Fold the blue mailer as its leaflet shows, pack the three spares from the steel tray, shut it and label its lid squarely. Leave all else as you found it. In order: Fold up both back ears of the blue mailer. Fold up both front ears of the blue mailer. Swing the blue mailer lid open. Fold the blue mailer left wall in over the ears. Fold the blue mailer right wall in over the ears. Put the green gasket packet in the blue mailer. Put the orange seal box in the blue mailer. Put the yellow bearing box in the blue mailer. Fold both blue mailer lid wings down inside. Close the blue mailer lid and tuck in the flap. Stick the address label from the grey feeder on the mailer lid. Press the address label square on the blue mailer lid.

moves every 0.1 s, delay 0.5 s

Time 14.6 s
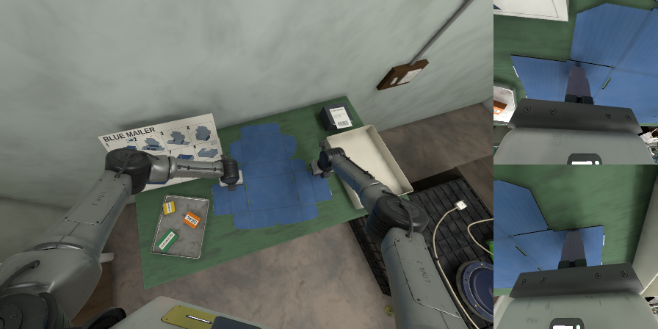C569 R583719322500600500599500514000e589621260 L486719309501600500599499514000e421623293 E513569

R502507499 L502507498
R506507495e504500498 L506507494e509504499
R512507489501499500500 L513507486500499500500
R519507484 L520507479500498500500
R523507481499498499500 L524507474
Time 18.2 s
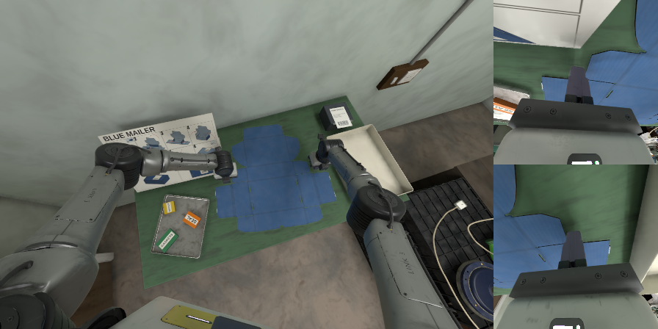C569 R582715332500600500599500514000e578620266 L479715317500600500599500514000e417619295 E513569

R504500489 L504501489 B511506500
R504500491 L504500491 B509505500
R501501493 L501500493 B506504500
R501500496
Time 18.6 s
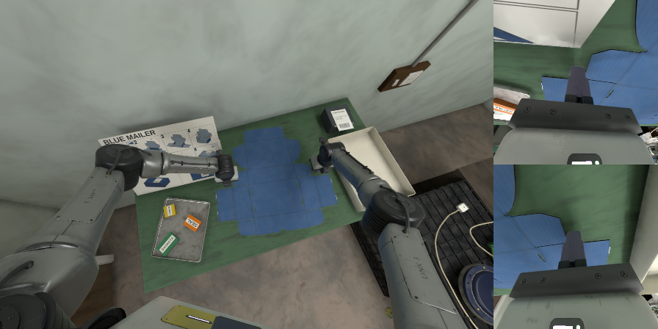C569 R583715328500600500599500514000e588619262 L480715313500600500599500514000e417620294 E513569

L500501498
hold
hold
R500500500
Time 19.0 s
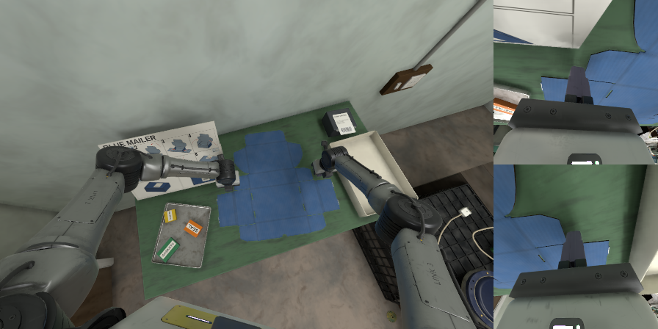C569 R584715323500600500599500514000e595618259 L482715308500600500599500514000e416621294 E513569

hold
hold
R500501500 L500501500
R498506500 L501506501
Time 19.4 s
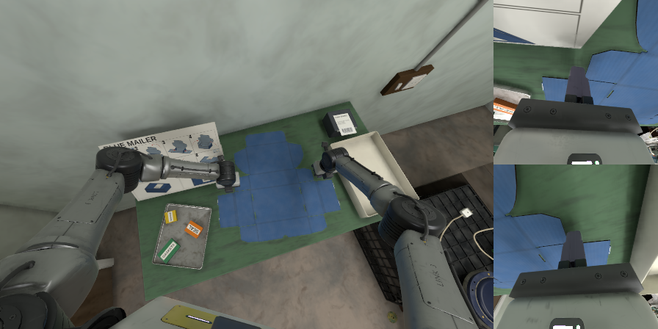C569 R585715322500600500599500514000e596618259 L482715307500600500599500514000e416621293 E513569

R496512501 L503512501
R496516500 L504515500
R496515500 L503514500
R498510500 L502509501
hold
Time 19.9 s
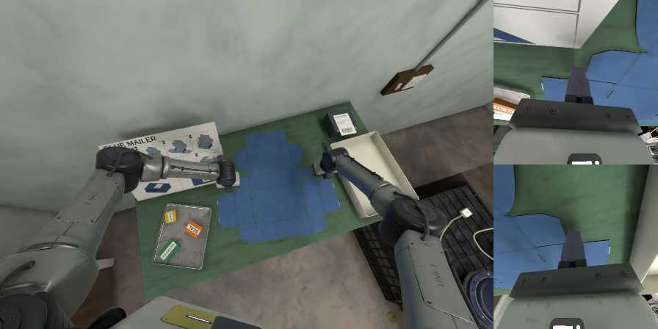C569 R585715322500600500599500514000e596618258 L482715307500600500599500514000e416621293 E513569

hold
R497501500 L504501501
R495500500 L507500502
R494500500 L508500502
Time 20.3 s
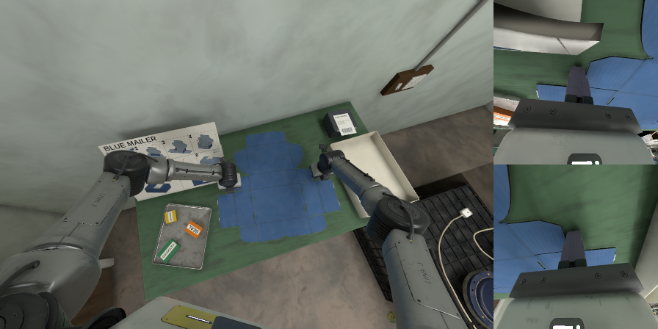C569 R583720322500600500599500514000e589622259 L483720308500600500599500514000e420625292 E513569

L505498501
L502494500
R498501500 L502488500
L504484501
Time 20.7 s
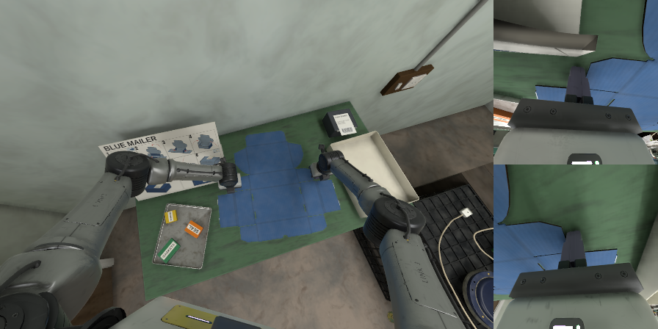C569 R583721322500600500599500514000e589622259 L483721308499600500599501514000e420625292 E513569

L506481501
L510480502e501490508
L513480502
L517481502
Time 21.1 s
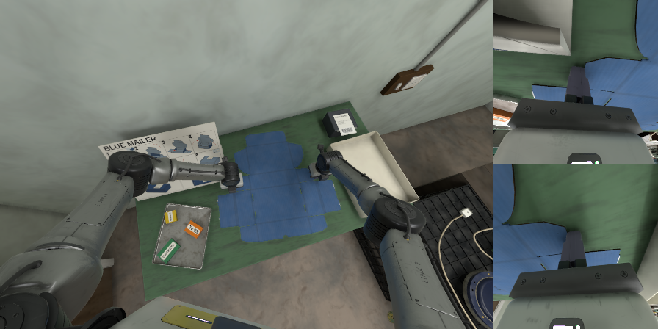C569 R582721322500600500599500514000e589622259 L485720308500600500599500514000e421625292 E513569

L520483502
L525487503
L530493504
L533503504
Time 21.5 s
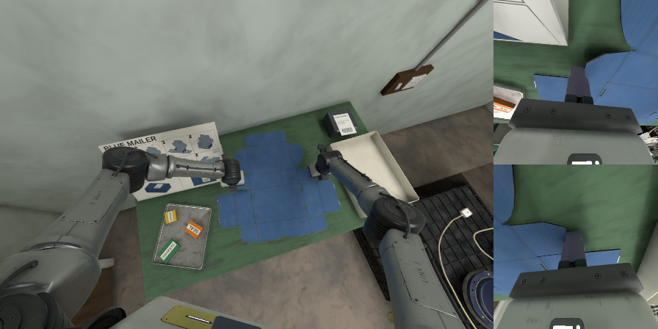C569 R582721322500600500599500514000e589622259 L487713308499600500599501514000e420621294 E513569

L531510504
L527519504e535509494
L524524503e535510491
L517526502e529512489
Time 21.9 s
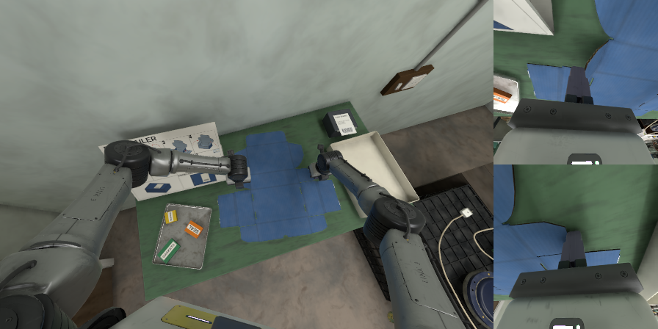C569 R582721322500600500599500514000e589622259 L494705309499600500599501514000e424619297 E513569

L509524501
L502518500
R497500500 L500510501
R496499500 L499505500
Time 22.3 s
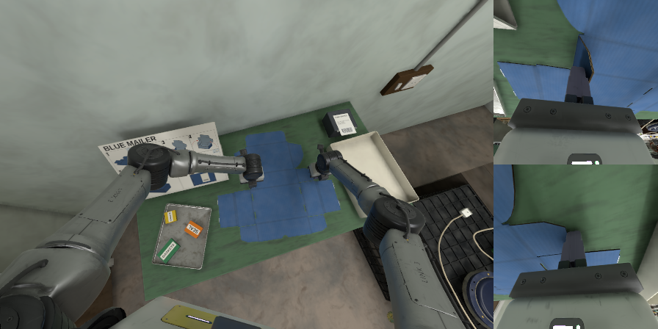C569 R582721322500600500599500514000e588622259 L507709311500600500599500514000e438622296 E513569

R495498499
R495494500
R495490499
R493485499
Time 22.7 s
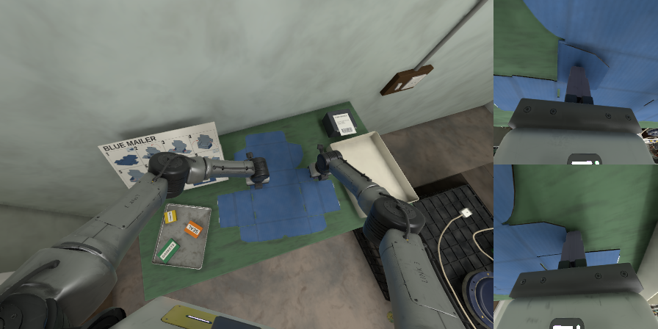C569 R582721322500600500599500514000e588622259 L512718312500600500599500514000e447627291 E513569

R492482499
R489480498
R485480498
R482482497e511487502
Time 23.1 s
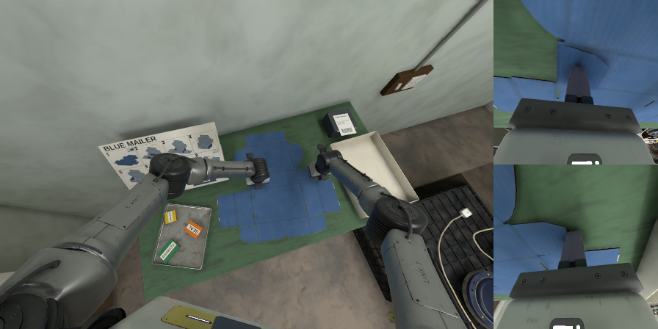C569 R582720322501600500599499514000e590622259 L512719312500600500599500514000e447627291 E513569

R479485497
R474489496
R469494496
R464503495
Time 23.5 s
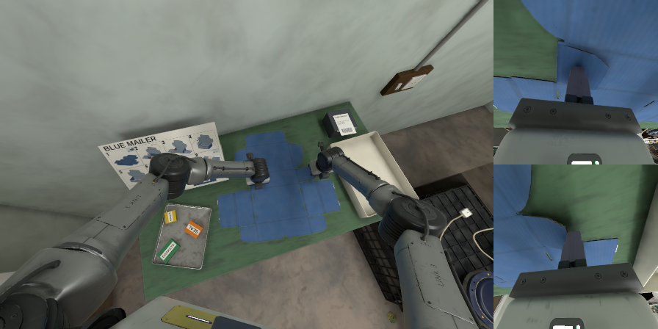C569 R580712322501600500599499514000e596617258 L512719312500600500599500514000e447627291 E513569

R467510495
R471519495
R476524496
R483527496
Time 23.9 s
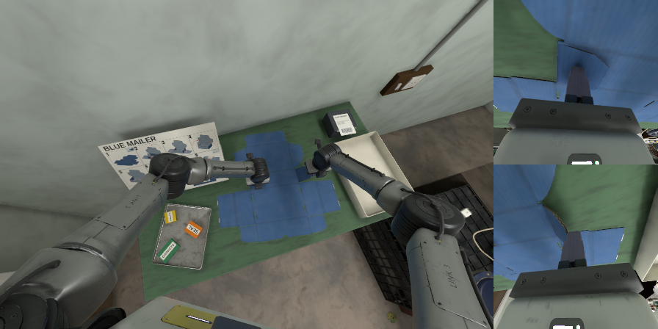C569 R573705321501600500599499514000e600613259 L512719312500600500599500514000e447627291 E513569

R490524498
R496517499
R502507500 L497501500
R512486502e515488502 L488485499
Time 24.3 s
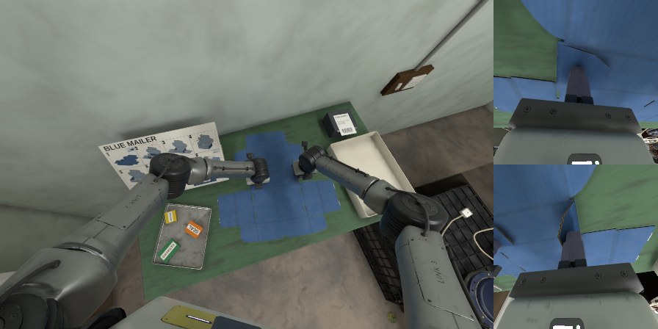C569 R559709319500600500599500514000e594616261 L512719312500600500599500514000e448627291 E513569

R525470502e532477500 L476470496
R536469499e539477494 L467470489
R542482491e537484487 L464482480
R537495480 L468495470
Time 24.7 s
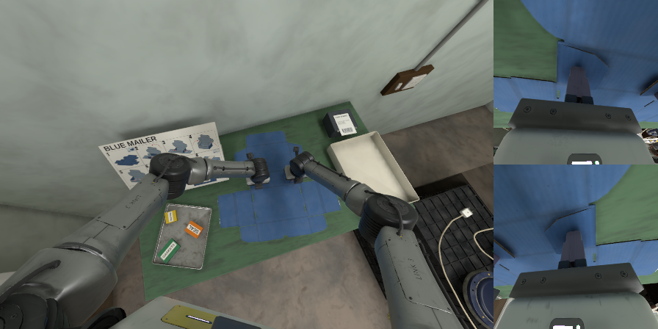C569 R554718318500600500599500514000e585622261 L512719312500600500599500514000e448627291 E513569

R529501473 L478500466
R524503468 L486503463e482505493
R523504464 L489504459e487506492
R521506460 L491505456e490509490
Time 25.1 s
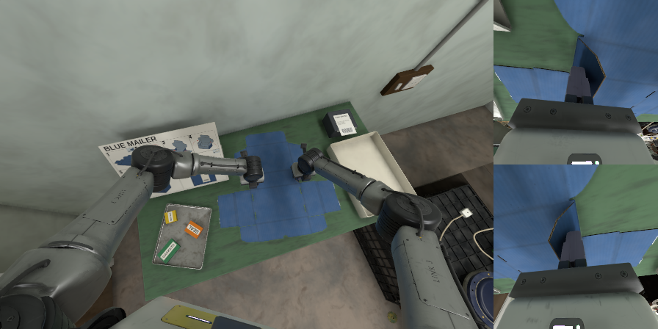C569 R563710318500600500599500514000e595616260 L504710310500600501599500514000e435623295 E513569

R519507458 L492507453e492513488
R517507456 L495507453e495515486
R517507456 L496507453e497516485
R516507458 L497507456e499515485
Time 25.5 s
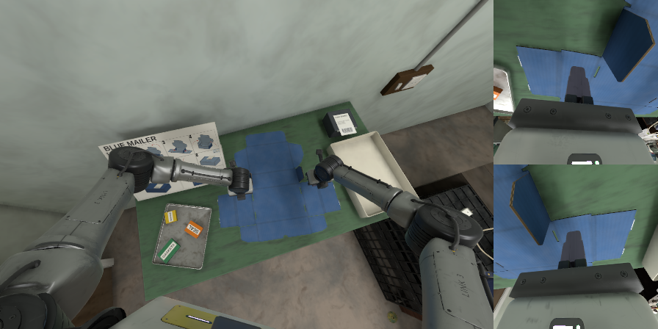C569 R576709308500600500599500514000e609613252 L494709297500600500599500514000e422623294 E513569

R514507462 L498507460e501515486
R512505469 L498505467e501512488
R510504476 L498504474e500509490
R507503485 L498503484
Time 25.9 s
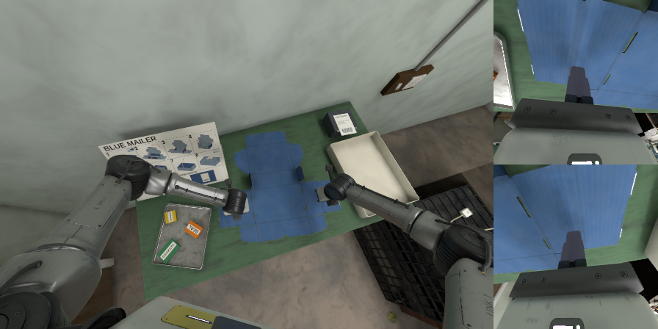C569 R584711291500600500599500514000e619611240 L491711277500600500599500514000e419628289 E513569

R503502492 L498502491
hold
hold
L500500500
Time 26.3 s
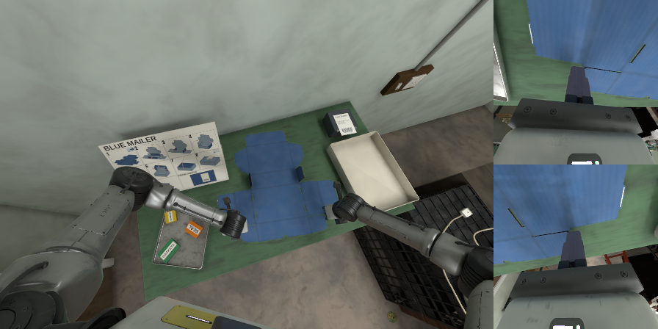C569 R590714275500600500599500514000e626610230 L490714261500600500599500514000e419634283 E513569

hold
R500501500 L500501500
R499506500 L502506500
R498511499 L504511500
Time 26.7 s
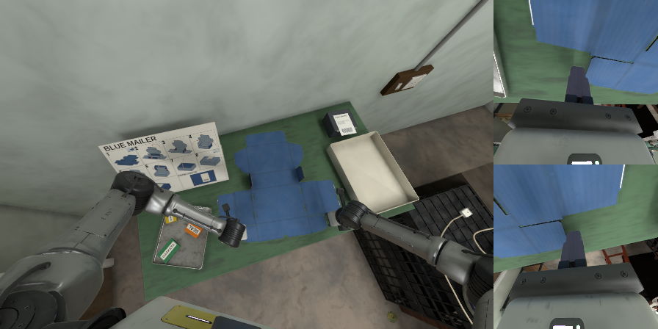C569 R592715270500600500599500514000e628609227 L489715256500600500599500514000e419635281 E513569

R497514499 L505514500
R497513499 L505513501
R495508500 L506508502
R495503500 L506503501
R496500500 L506500500
